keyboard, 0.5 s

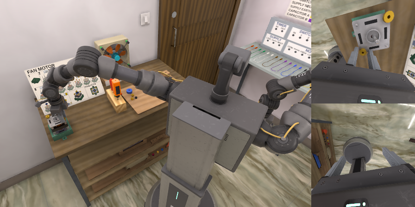R 580 848 727, 0 100 0, 81 0 -58, 110. L -497 817 757, 0 100 0, -15 0 99, 28. Base. Camera 1762, 2 67 74, 100 -2 0

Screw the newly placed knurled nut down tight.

L> s1 q59
